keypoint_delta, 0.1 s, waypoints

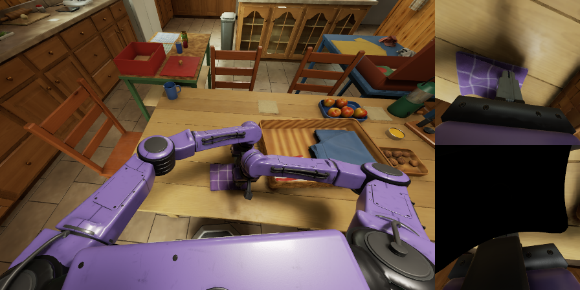R 97 638 233, -14 99 4, 99 13 9, 5. L 97 635 339, -13 99 -7, 99 14 8, 2. Base. Camera 685, 0 82 57, 100 0 0

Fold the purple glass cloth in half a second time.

R509508501504501497495500497 L509508499497499504506501504 B500500500
